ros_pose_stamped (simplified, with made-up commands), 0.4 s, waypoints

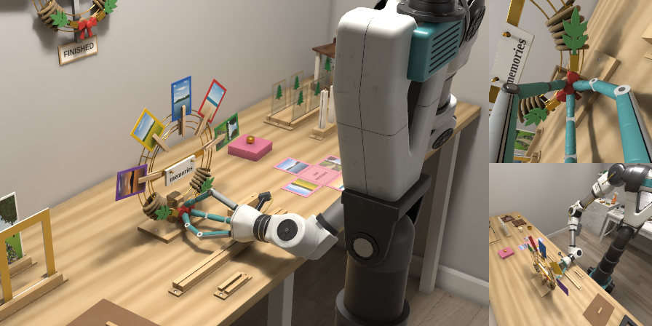R 557 -227 53, 99 -3 -16, -16 7 -98, 13, tips 0 -16 199, 9 6 198, -10 6 198. Base. Camera -356 941 938, 49 -75 -46, -83 -56 2
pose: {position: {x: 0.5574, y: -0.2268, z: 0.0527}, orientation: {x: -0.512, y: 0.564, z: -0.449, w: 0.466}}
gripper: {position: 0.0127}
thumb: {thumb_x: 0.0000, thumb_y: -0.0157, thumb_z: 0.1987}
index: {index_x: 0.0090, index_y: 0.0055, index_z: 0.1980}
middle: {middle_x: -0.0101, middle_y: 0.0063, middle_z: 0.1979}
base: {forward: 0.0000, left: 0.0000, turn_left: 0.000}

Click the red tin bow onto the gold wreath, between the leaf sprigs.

pose: {position: {x: 0.5730, y: -0.2273, z: 0.0531}, orientation: {x: -0.512, y: 0.563, z: -0.450, w: 0.468}}
gripper: {position: 0.0000}
thumb: {thumb_x: 0.0000, thumb_y: -0.0056, thumb_z: 0.1957}
index: {index_x: 0.0009, index_y: -0.0011, index_z: 0.1940}
middle: {middle_x: -0.0004, middle_y: -0.0028, middle_z: 0.1932}
